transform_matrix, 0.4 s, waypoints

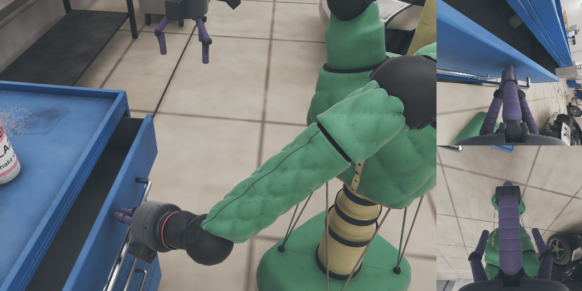R 454 -267 291, 0 0 -100, 0 -100 0, 102. L 732 -111 93, 26 -86 -44, -3 -46 89, 2. Camera 855 378 686, -45 -60 -66, -80 60 0
right matrix: 1.000 0.001 -0.001 0.454 0.001 -1.000 0.000 -0.267 -0.001 0.000 -1.000 0.291; gripper: 0.102
left matrix: 0.964 -0.026 0.264 0.732 0.222 -0.464 -0.857 -0.111 0.145 0.885 -0.442 0.093; gripper: 0.002

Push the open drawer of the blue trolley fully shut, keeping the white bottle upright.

right matrix: 1.000 0.000 -0.001 0.455 0.000 -1.000 0.000 -0.268 -0.001 0.000 -1.000 0.291
left matrix: 0.963 -0.026 0.269 0.765 0.227 -0.463 -0.857 -0.144 0.147 0.886 -0.440 0.093; gripper: 0.000
